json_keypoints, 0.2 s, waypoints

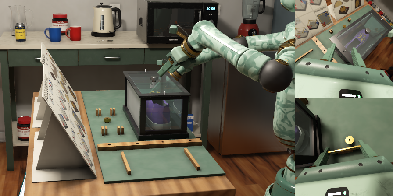R 702 -17 39, 54 39 -75, 58 -81 0, 89. L 483 394 270, 68 -19 -71, -27 -96 0, 50. Base. Camera -96 1871 647, 39 -88 -29, -91 -41 3
{"right": {"points": [637.3, -63.8, 128.8, 669.9, 27.0, 39.1, 733.5, -61.2, 38.8]}, "left": {"points": [401.1, 416.8, 355.1, 473.2, 360.5, 270.0, 491.8, 428.1, 269.9]}, "base": [0.0, 0.0, 0.000]}

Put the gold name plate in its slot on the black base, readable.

{"right": {"points": [634.4, -65.1, 145.5, 670.1, 21.6, 55.8, 727.8, -58.6, 55.7]}, "left": {"points": [401.2, 416.7, 355.2, 473.4, 360.4, 270.1, 492.0, 427.9, 270.0]}}
